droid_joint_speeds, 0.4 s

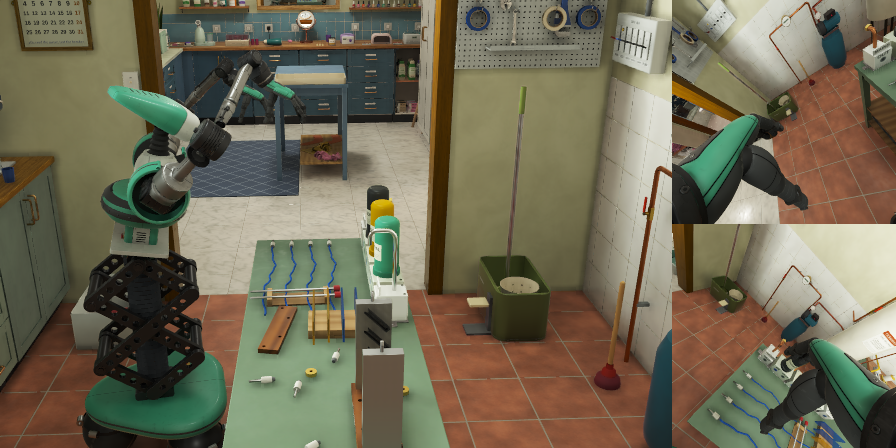R joints 152 33 -89 82 -80 100 -130, 483 -113 453, 0 0 -100, 100 0 0, 96, tips 15 -12 123, 21 106 124, 4 106 125, -13 107 122, -28 104 102. L joints 151 70 -90 110 98 -99 41, 432 282 368, 0 0 -100, -100 0 0, 96, tips 15 12 123, 21 -106 124, 4 -106 125, -13 -107 122, -28 -104 102. Torso joints 188. Base. Camera 152 -2383 984, 20 91 -37, 98 -22 -1

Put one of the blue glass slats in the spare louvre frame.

[0.00, 0.00, 0.00, 0.00, 0.00, 0.00, 0.00, 0.00, 0.000, 0.000, 0.000, 0.000, 0.000, 0.000, 0.000, 0.000, 0.000, 0.000, 0.000, 0.000, 0.000, 0.000, 0.000, 0.00, 0.01, 0.00, 0.00, 0.00, 0.00, 0.00, 0.00, 0.000, 0.000, 0.000, 0.000, 0.000, 0.000, 0.000, 0.000, 0.000, 0.000, 0.000, 0.000, 0.000, 0.000, 0.000, 0.000, -0.023, -0.207, 0.005]
